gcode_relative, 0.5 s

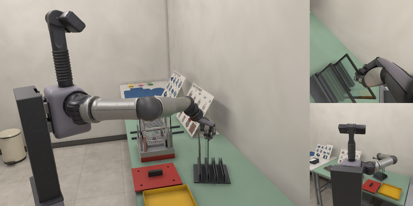R 595 -291 981, 0 0 -100, 89 -46 0, 0, tips 13 34 104, 18 45 106, 2 43 104, -11 40 102. Base. Camera -156 -1134 1503, 47 83 -29, 86 -51 -6

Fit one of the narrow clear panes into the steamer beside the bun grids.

G91 G1 X-0.7 Y1.0 Z123.1 A0.0 B-0.1 C3.0 S0.0
M100 (thumb) -1.3 -0.1 0.0
M100 (middle) -0.2 0.9 0.8
M100 (ring) -0.1 1.4 0.9
